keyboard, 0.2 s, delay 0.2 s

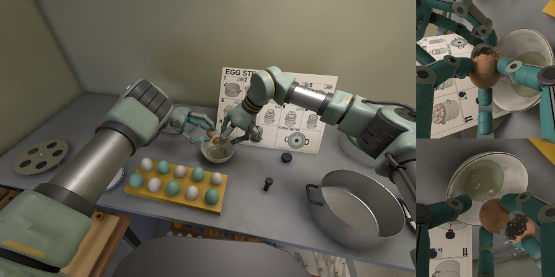R 67 456 468, -38 92 7, -90 -39 18, 39, tips 0 -26 147, 25 14 147, -24 15 147. L 4 443 483, 90 37 -23, -39 47 -79, 31, tips 0 23 146, 21 -11 146, -21 -12 146. Base. Head 4 44. Camera 566, 0 70 71, 100 0 0

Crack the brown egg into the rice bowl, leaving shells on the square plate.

R> d2 r1 s1 k1 l4 x15 L> a3 r5 j1 x14
